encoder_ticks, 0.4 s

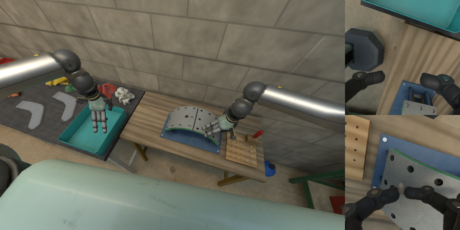R joints 76 44 -95 104 -75 -12 45, 482 -194 1013, 1 7 -100, -24 97 7, 5, tips 0 -13 129, 23 85 141, 0 10 131, -23 89 140. L joints 85 75 -92 111 -83 -4 -48, 435 414 1094, 0 -1 -100, 99 10 0, 45, tips 0 33 129, 23 -103 129, 0 -31 131, -23 -102 130. Torso joints 936. Base. Head 10 56. Camera 125 13 1650, 55 10 -83, 17 -98 0
2918,2545,969,3236,1200,1916,2559,5,0,-13,129,23,85,141,0,10,131,-23,89,140,3016,2899,996,3317,1103,2008,1506,45,0,33,129,23,-103,129,0,-31,131,-23,-102,130,936,0,0,2048,2161,2685

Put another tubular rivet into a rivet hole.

3002,2393,908,3226,1229,1967,2771,0,0,-10,127,23,86,141,0,4,128,-23,93,137,3017,2900,997,3319,1100,2009,1508,45,0,32,129,23,-103,129,0,-31,131,-23,-102,129,935,0,0,2048,2161,2685
